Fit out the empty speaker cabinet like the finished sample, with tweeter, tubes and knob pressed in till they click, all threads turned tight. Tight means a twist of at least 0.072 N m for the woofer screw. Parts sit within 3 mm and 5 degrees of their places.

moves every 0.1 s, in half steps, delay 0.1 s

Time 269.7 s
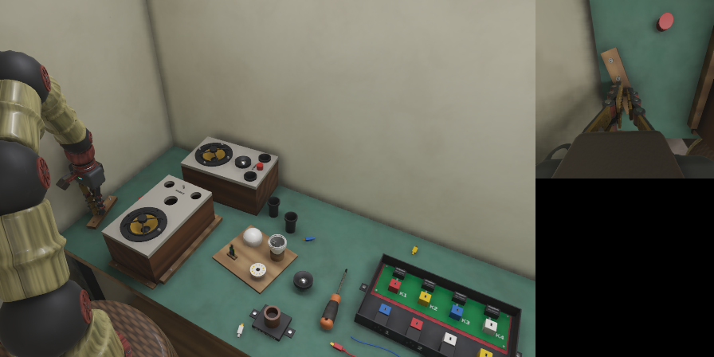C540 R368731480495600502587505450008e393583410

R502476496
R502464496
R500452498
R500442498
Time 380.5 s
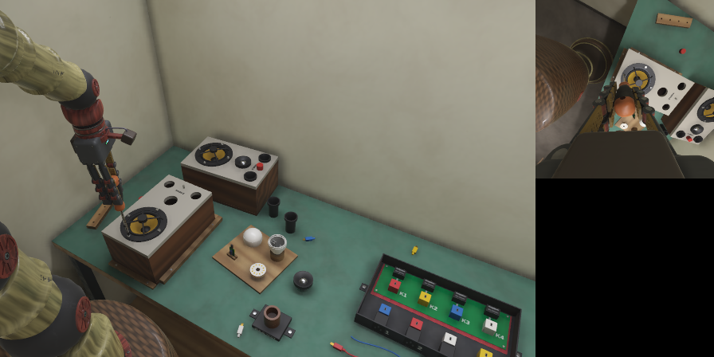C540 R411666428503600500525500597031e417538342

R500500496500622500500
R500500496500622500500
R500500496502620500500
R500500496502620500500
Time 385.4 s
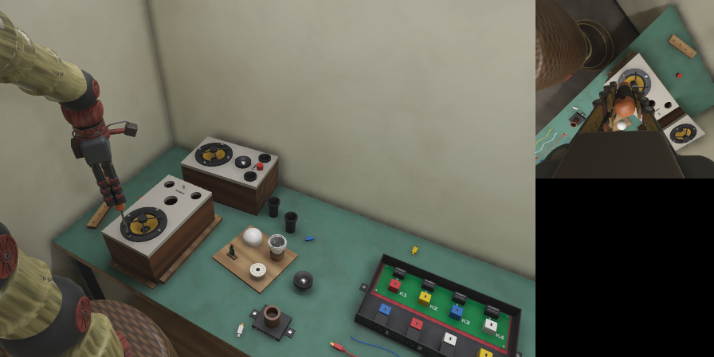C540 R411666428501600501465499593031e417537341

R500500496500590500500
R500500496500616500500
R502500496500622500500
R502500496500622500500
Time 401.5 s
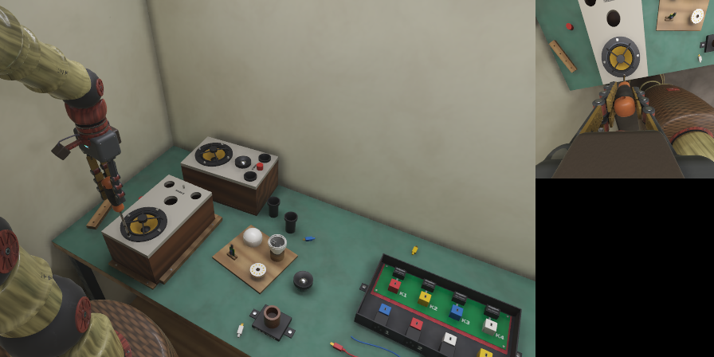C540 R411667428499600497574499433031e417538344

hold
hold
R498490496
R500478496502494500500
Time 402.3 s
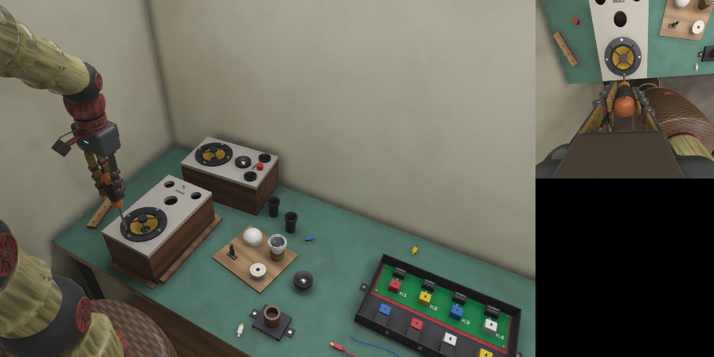C540 R411662428500600497594499465031e417537341

R513482521500394500500
R519486527500394500500
R522490535500394498500
R524494537502396498500
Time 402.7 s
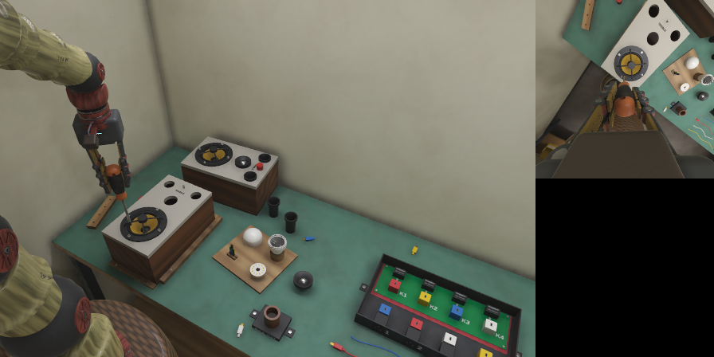C540 R414660433501600497595500530031e417537344

R526496541502396500500
R526496541502396500500
R526496541502396498500
R526496539502394498500
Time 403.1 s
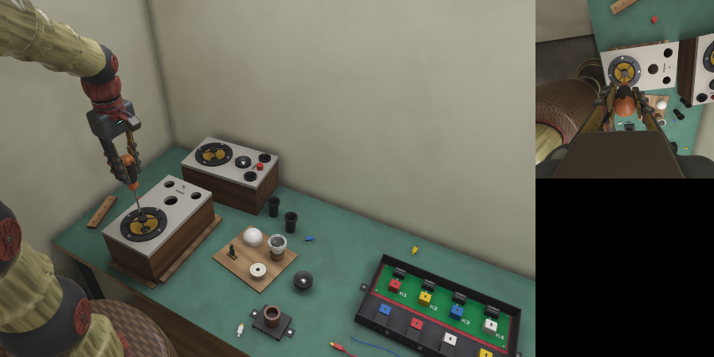C540 R419660441501600499549501587031e418538351

R522500535502394500500
R521504531502394500500
R515510523502392500500
R511512515502392498500
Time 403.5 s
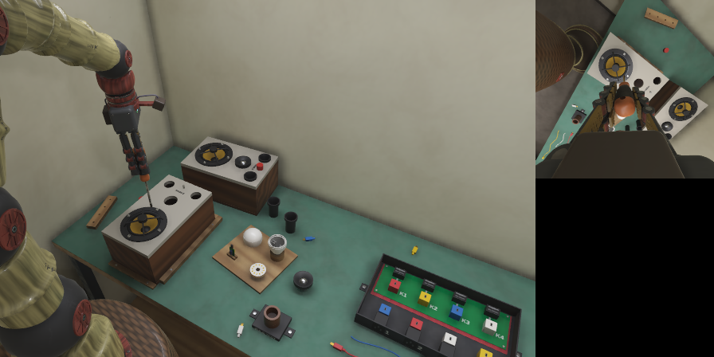C540 R424660450501600500476500597031e419539358

R506514506502390498500
R502514500502398500500
R500508498500434500500
R500500496500474500500
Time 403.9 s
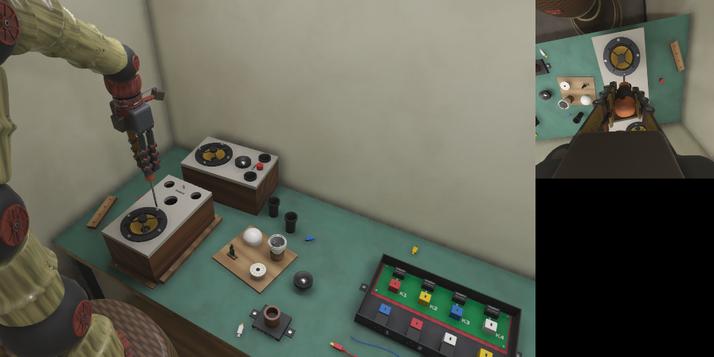C540 R425664452500600502416499553031e419540361

hold
R500496496
hold
hold
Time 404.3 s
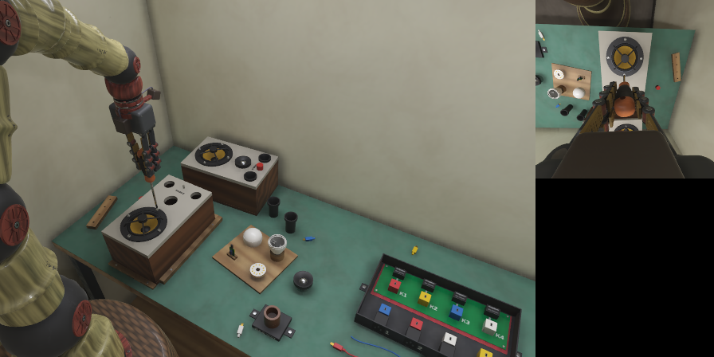C540 R425664452500600502410499543031e420540361

R500500496
R500504496500498500500
R500508496
R500510498500508500500
R500506498500548500500
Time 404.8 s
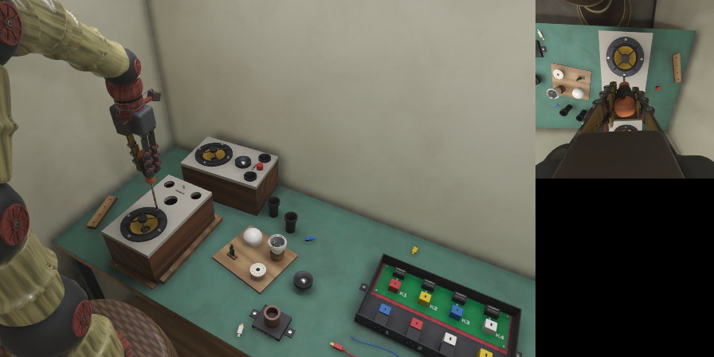C540 R425666452500600502410499543031e420541362

R500504496500592500500
R500504496500616500500
R500504496500620500500
R502504496500620500500
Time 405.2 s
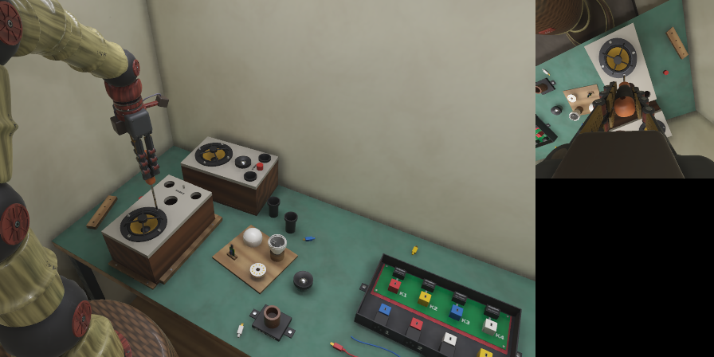C540 R425666452501600501453500588031e419541363

R502502496500622500500
R502502496500622500500
R500502496500620500500
R500502496500620500500
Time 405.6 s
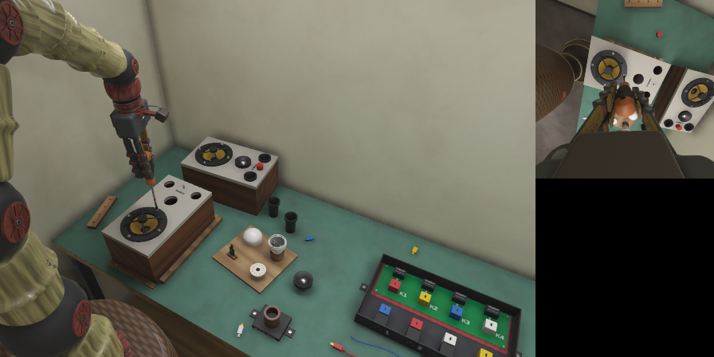C540 R425666452502600500526500596031e419541364

R500502496500622500500
R502502496500622500500
R502502494500622500500
R500502494500620500500
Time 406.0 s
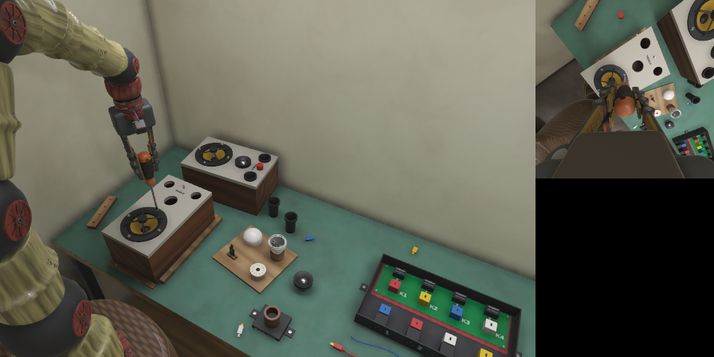C540 R425666452502600497590499543031e419542365

R500502494500620498500
R500502496500622500500
R502502496500622500500
R502502496500622500500
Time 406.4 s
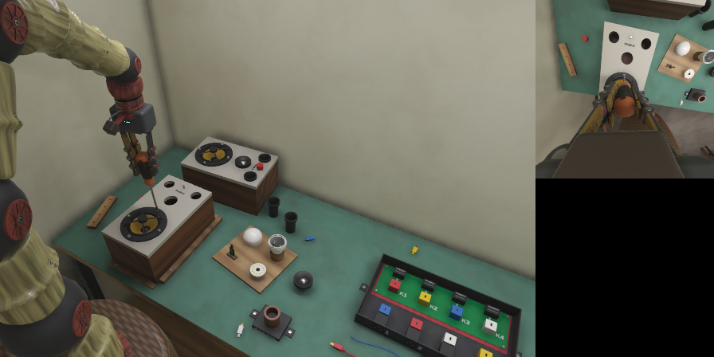C540 R425666452500600496587498450031e420542365

R500502496500620500500
R500502494500620500500
R500502494500622500500
R500502496500622500500
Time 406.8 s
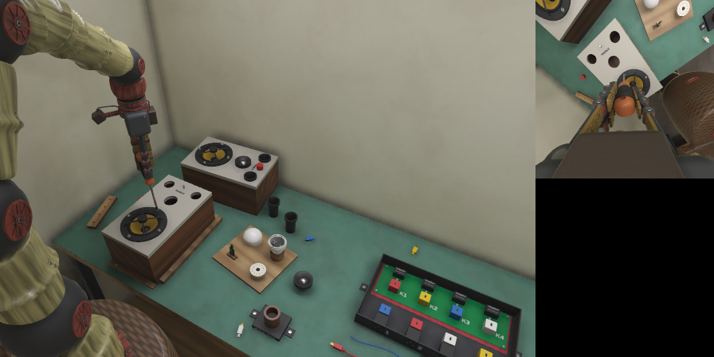C540 R425666452497600497519498402031e420542365

R500502496500622500500
R500502496500620500500
R500502496500620500500
R500502496500622500500
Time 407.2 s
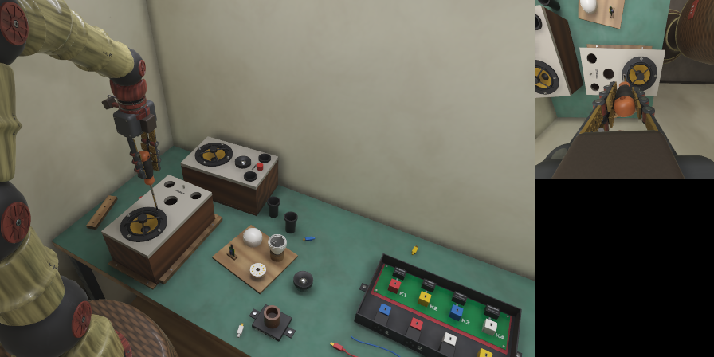C540 R425667452497600499447498415031e420541364

R500502496500614500500
R500496496500574500500
R500490496500522500500
R500488498500458500500
